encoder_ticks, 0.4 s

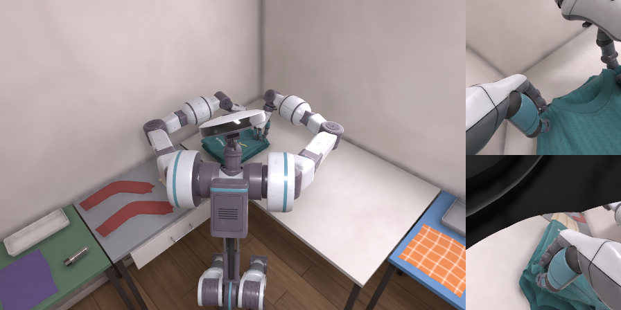R joints 109 33 -79 78 115 -94 -92, 740 -106 70, 0 -2 -100, -74 67 -1, 14, tips 22 38 153, 29 71 155, 6 74 155. L joints 109 34 -81 84 74 -54 8, 883 45 69, 1 0 -100, -74 67 0, 15, tips 22 -37 153, 30 -73 155, 6 -73 155. Torso joints 370. Base. Camera -788 -133 1292, 74 10 -66, 9 -99 -5
3288,2424,1155,2934,3353,973,1005,14,22,38,153,29,71,155,6,74,155,3292,2431,1132,2999,2891,1428,2141,15,22,-37,153,30,-73,155,6,-73,155,370,0,0,2048

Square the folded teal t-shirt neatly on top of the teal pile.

3287,2424,1155,2937,3353,974,1007,0,21,47,153,30,61,154,6,64,155,3292,2432,1132,3000,2891,1428,2141,0,21,-45,154,30,-62,155,6,-64,155,370,0,0,2048
